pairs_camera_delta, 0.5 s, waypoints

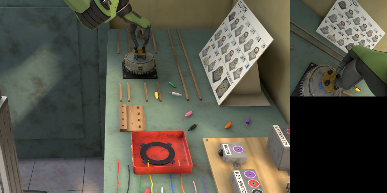R -16 -211 1655, 1 90 43, 100 2 -7, 7, tips 12 31 124, 15 61 126, 6 44 65, -10 41 61. Base. Camera 814, 3 -85 -53

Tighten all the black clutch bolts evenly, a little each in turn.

position x=-17 y=+18 z=-10 rotation rx=-5.3 ry=-20.0 rz=-12.5 grip=-1 thumb thumb_x=+2 thumb_y=+0 thumb_z=+0 index index_x=+0 index_y=+0 index_z=+0 middle middle_x=+0 middle_y=-1 middle_z=+9 ring ring_x=+0 ring_y=-1 ring_z=+5 | base forward=+0 left=+0 turn_left=+0.0
